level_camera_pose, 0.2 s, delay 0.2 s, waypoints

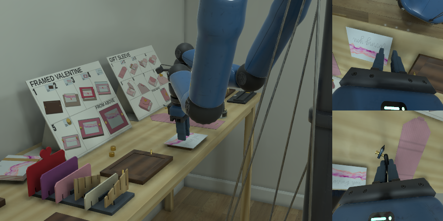R 38 474 1702, -15 97 18, 6 -17 98, 10. L 60 511 1452, 8 98 17, -42 19 -89, 23. Base. Camera 1371, 0 28 96, 100 0 0
R510619676485597518506483598010 L515628613508598517458519411023 B500500500

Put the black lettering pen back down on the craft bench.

R508634679488599506542500591000 L515628613508598518458520411023
